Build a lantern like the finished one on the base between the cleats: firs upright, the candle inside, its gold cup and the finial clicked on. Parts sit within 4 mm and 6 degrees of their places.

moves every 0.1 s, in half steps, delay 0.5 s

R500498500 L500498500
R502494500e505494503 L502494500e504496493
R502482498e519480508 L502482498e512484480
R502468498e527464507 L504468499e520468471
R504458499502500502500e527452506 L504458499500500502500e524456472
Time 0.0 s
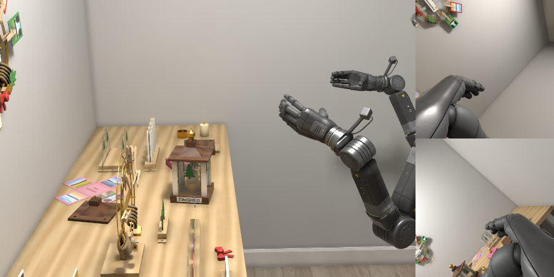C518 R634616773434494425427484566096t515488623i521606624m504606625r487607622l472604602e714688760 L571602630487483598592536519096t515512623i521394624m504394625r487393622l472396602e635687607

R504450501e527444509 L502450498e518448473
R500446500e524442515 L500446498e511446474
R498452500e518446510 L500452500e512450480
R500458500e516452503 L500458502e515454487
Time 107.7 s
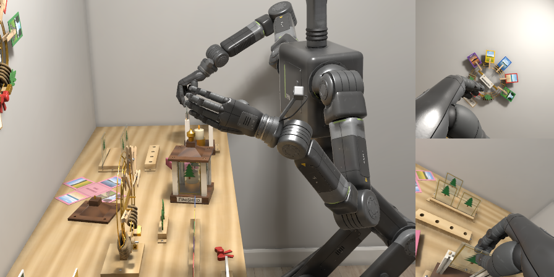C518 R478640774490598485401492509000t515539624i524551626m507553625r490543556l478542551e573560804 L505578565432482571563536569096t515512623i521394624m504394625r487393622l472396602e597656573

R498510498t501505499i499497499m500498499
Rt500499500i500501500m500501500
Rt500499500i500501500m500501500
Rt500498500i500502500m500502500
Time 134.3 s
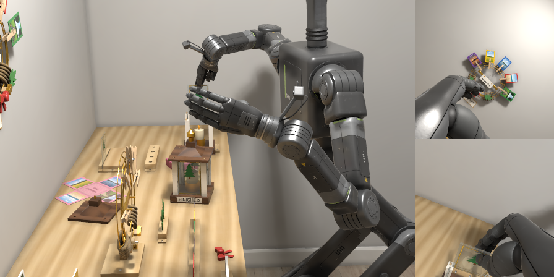C518 R490624785471595508506494600000t514539624i523551626m506553625r490543556l478542551e561580808 L505578565432482571563536569096t515512623i521394624m504394625r487393622l472396602e597656573

R498508500
R498522500
R500538500500502500500
R498550498
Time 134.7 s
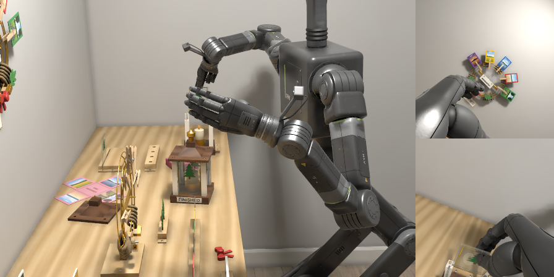C518 R490626785471595508506494600000t514540624i523552625m506554625r490543556l478542551e560580808 L505578565432482571563536569096t515512623i521394624m504394625r487393622l472396602e597656573

R498556498500502498500
R498558498498502498500
R498558500498504498500
R498556500
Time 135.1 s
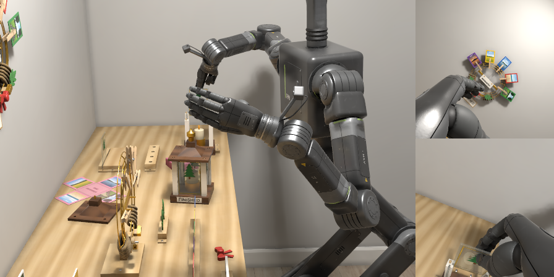C518 R490628785471595508506493600000t514540624i523552625m506554625r490543556l478542551e560580808 L505578565432482571563536569096t515512623i521394624m504394625r487393622l472396602e597656573

R498550498
R500544498498502498500
R498540500
R498534500t502512496i499493498m500496499
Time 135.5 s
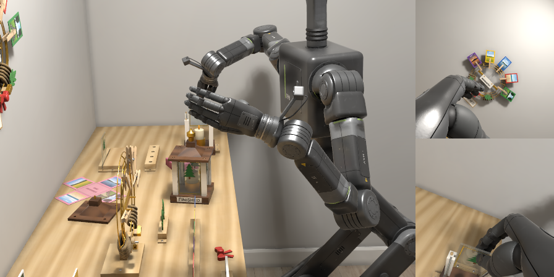C518 R490640785472596508508494600000t514540624i523552625m506554625r490543556l478542551e558581808 L505578565432482571563536569096t515512623i521394624m504394625r487393622l472396602e597656573

R498536500t501505499i500498500m500499500
Rt500500499i500501500m500501500
Rt500500499i500502500m500502500
Rt500500499i500503500m500503500
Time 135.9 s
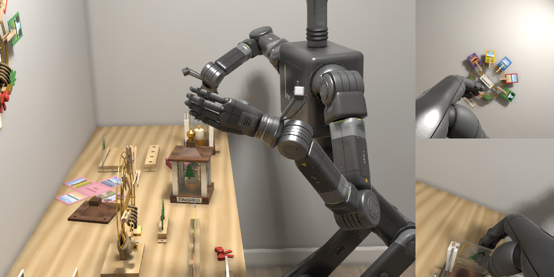C518 R490649785472596509510494599000t515540624i523551625m506554624r490543555l478542551e554583807 L505578565432482571563536569096t515512623i521394624m504394625r487393622l472396602e597656573

Rt500499500i500503500m500503500
Rt500496500i500508500m500506500r500500503l500500501
Rt500493500i500509500m500506501r500497506
Rm500505501r500497509l501498505
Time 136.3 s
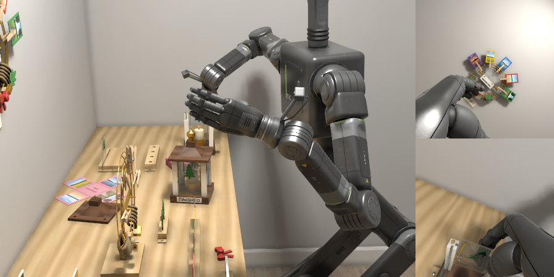C518 R491651785474596508510494599000t515537625i523551626m507554625r490544554l478542551e554584807 L505579565432482571563536569096t515512623i521394624m504394625r487393622l472396602e597656573

Rt500497500i501504500r500498510l501499504
Rt501500500r500499515l501498506
Rt500501500r499500515
Rt500501500m500501500r499500514
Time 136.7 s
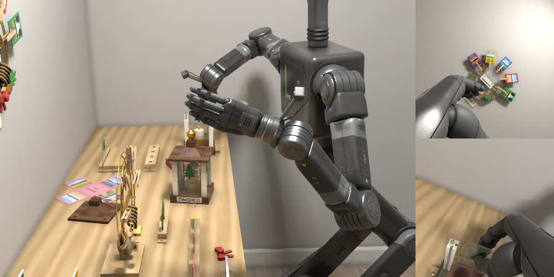C518 R491651786475596508510494599007t515534624i523556625m507558624r490543554l478542551e554584807 L505579565432482571563536569096t515512623i521394624m504394625r487393622l472396602e597656573

Rr499502513l500500502
Rr500502512
R496528501r500503512
R496520501
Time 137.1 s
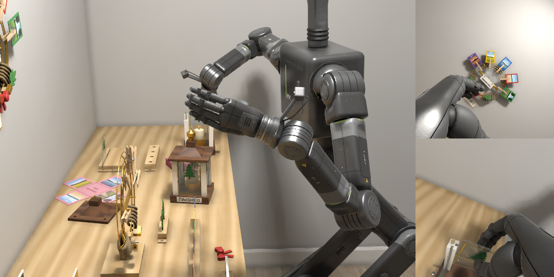C518 R491651785475596508510494599018t515529624i523563625m507563625r490540559l478540556e554584807 L505579565432482571563536569096t515512623i521394624m504394625r487393622l472396602e597656573

R498512502
R498504502
R500496502r500502507
R500488500r500501504
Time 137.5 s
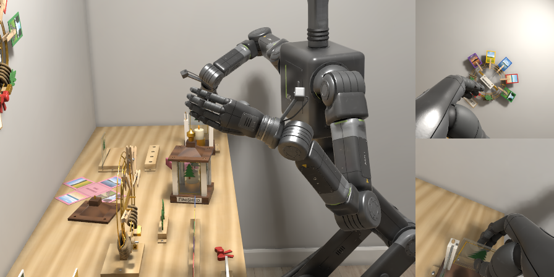C518 R491650785475596509510493599018t515530624i524563625m507564625r490539565l478539559e553584807 L506579564432482571563536569096t515512623i521394624m504394625r487393622l472396602e597656572

R500482500r500501501
R498486500r500499496
Rr500499493
R498498498r500499494
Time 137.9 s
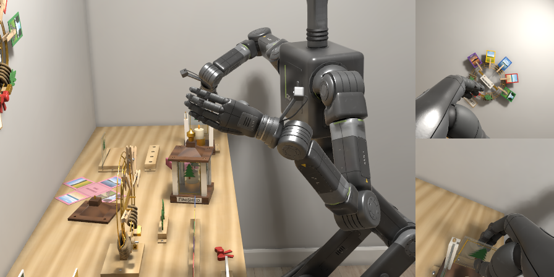C518 R490650785475596509510494599018t515530624i524563625m507564625r490540571l478539560e553584807 L505579565432482571563536569096t515512623i521394624m504394625r487393622l472396602e597656572

Rr500499496
Rt500502500i500497500m500497500r500500498
Rt500504500i500495500m500495500
Rt500504500i500495500m500495500r500500499
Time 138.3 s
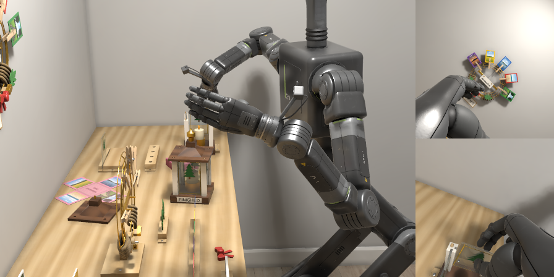C518 R491647785473596508510495599018t515530624i524563625m507564625r490541573l478539560e555583807 L505578566432482571563536569096t515512623i521394624m504394625r487393622l472396602e597656572

Rt500504500i500495500m500494500
Rt500504500i500495500m500494500
Rt500504500i500495500m500494500
Rt500504500i500494500m500495500
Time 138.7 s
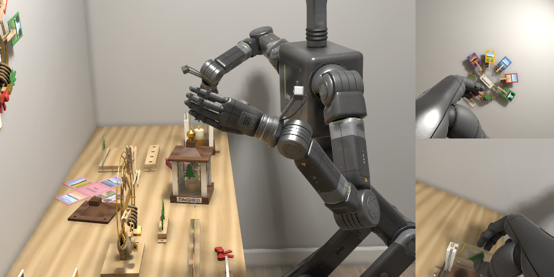C518 R490647785473596508510495599017t515531624i524563625m507563625r490540567l478539560e555583807 L505578565432482571563536569096t515512623i521394624m504394625r487393622l472396602e597656572

Rt500504500m499500499
Rt500504499i499498499m499496498
Rt501512495i498495497m499492496r500500497l501500498
Rt502520491i497491495m499488494
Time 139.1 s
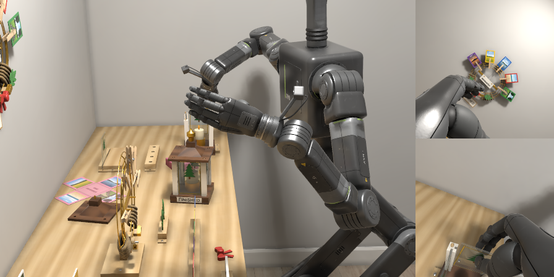C518 R490647785473596508510495599005t515536624i524556626m507556626r490540566l478539560e555583807 L505578565432482571563536569096t515512623i521394624m504394625r487393622l472396602e597656573

Rt503521491i498490496m499487494r500500497l501500497
Rr500500497
R498496498r500500497l501500498
R498492498i497491496r500500497l501500498
